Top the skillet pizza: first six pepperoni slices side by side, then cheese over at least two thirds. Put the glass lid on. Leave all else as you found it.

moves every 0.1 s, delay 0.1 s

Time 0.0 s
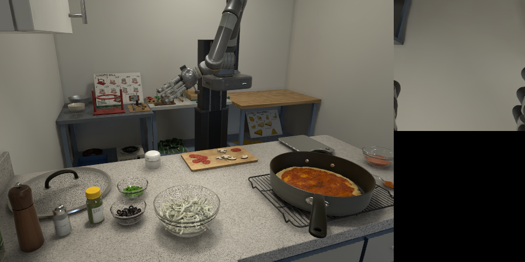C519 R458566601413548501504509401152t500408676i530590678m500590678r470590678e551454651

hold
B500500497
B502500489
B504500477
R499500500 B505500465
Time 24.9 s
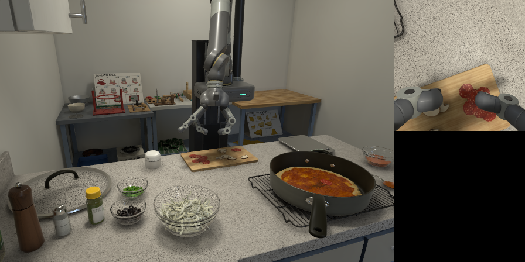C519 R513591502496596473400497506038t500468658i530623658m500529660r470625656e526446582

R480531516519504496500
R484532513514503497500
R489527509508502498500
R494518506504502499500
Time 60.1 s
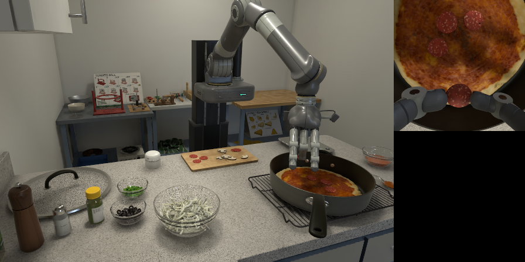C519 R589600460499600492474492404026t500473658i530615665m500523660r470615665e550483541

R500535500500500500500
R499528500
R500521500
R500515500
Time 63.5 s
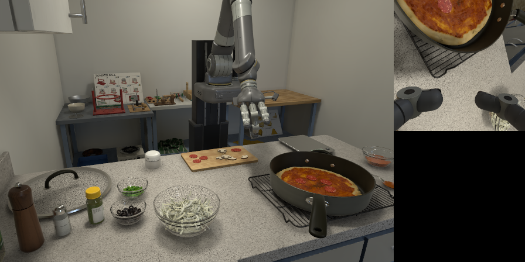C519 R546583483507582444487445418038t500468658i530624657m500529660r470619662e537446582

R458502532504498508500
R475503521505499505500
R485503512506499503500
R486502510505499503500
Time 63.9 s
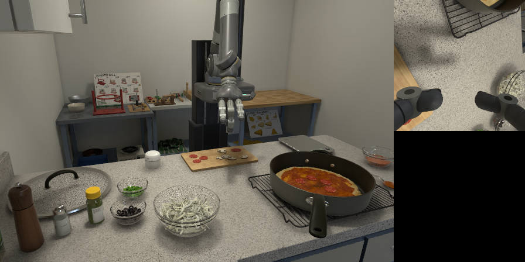C519 R530584494501585447494447415038t500468658i530624657m500529660r470619662e532444587

R486502512505499503500
R488503513505499502500
R487503511505499502500e483500504
R487505510507499501500e483501500
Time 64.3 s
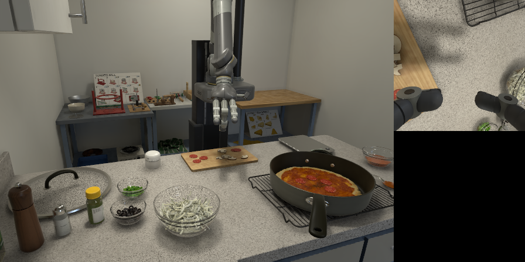C519 R523585500498589454498454411038t500468658i530624657m500529660r470619662e522443589

R489507510510499501500e481503496
R489508510511499500500e482504495
R489508510510499500500
R487514514513498500500
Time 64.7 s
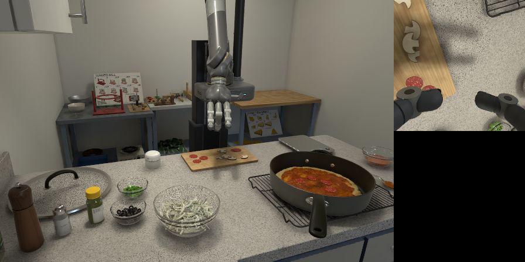C519 R518588504497595468500467405038t500468658i530624657m500529660r470619662e515445587

R482523518518497499500
R480531518519497499500
R482535517515498499500
R488531514510498499500
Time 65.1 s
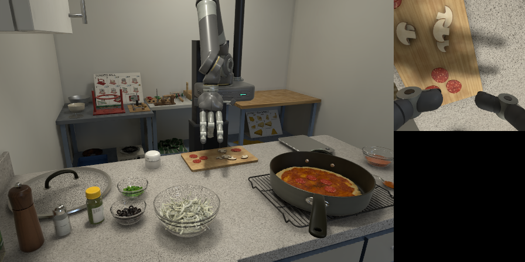C519 R510599512499600492504492400038t500468658i530624657m500529660r470619662e504452575

R493524509506499499500
R496515505
hold
hold
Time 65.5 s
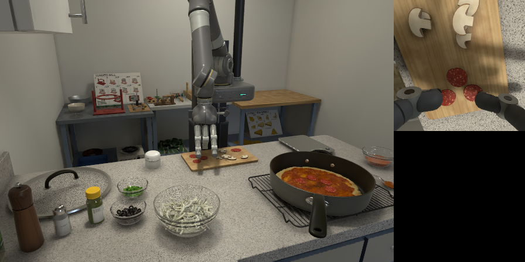C519 R507609516500600500505500400038t500468658i530624657m500529660r470619662e501457570

hold
R500502500
R500512500
R500522501500499500500
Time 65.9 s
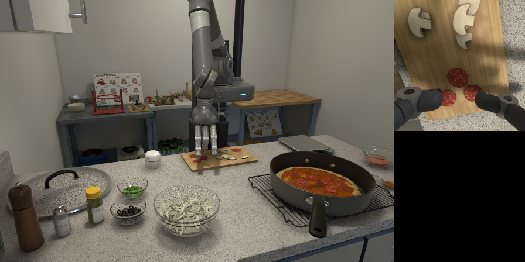C519 R507610516500600500505500400038t500468658i530624657m500529660r470619662e501458568

R500525501
R500523501500500500500
R500518501
R500513501
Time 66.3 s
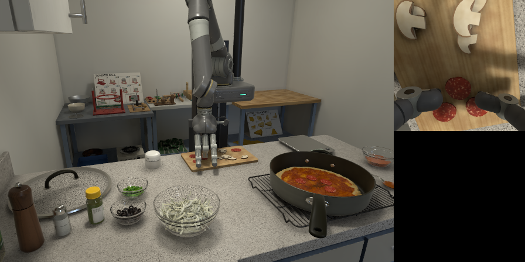C519 R507620517500600500506500400038t500468658i530624657m500529660r470619662e500464561

R500507500
R500502500
hold
Rm500501500
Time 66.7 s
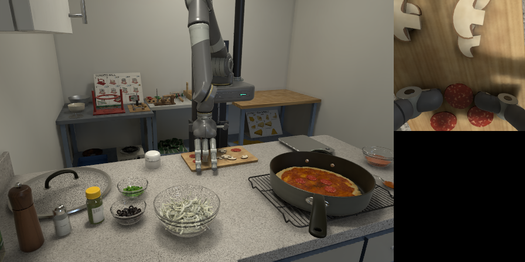C519 R507623517500600500506500400037t500468658i530624657m500529660r470619662e500465559

Rt500505500m500496500
hold
Rt500505500m500495500
Rt500504500m500495500
Rt500498500m500499500
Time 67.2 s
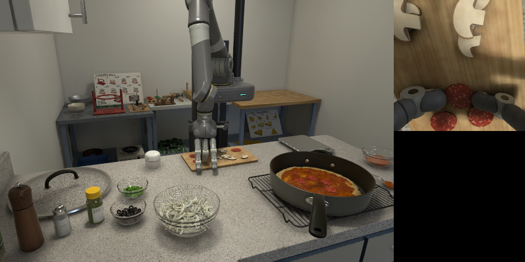C519 R507623517500600500506500400029t500472658i530624657m500525660r470619662e500465559

Rt500500499i500497503m500497499r500504497
R500500500i500494505m500497498r500500499
R500497500t500502499i500493506m500496499r500497502
R500494500t500503499i500492506r500494504
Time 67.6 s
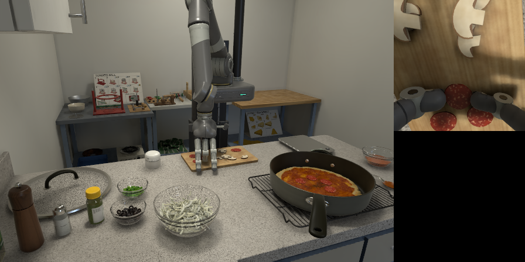C519 R507622517500600500506500400028t500472658i530620661m500523659r470618662e500464560

R500491500i500492506r500492506
R500489500i500492506r500492505
R500486500i500492505m500496498r500492505
R500484500t500503499i500493504r500494504
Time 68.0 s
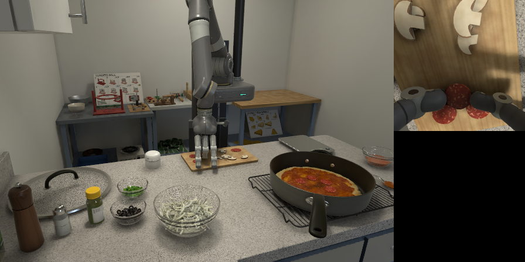C519 R507618517500600500506500400027t500472658i530611667m500523660r470610668e501462562

R500484501
R500486500
R500492500
hold
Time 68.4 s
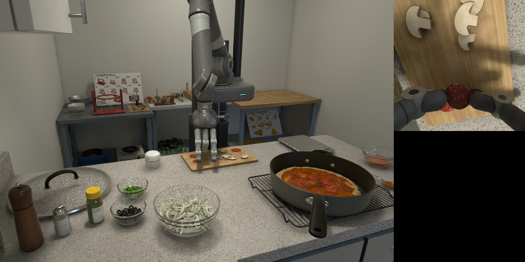C519 R507612517500600500506500400026t500473658i530606670m500523659r470606671e501458567

hold
R502490497499499500500
R505478494497498501500i500501500m500497500r500501499
R509467490493497502500i500502499m500498500r500502498
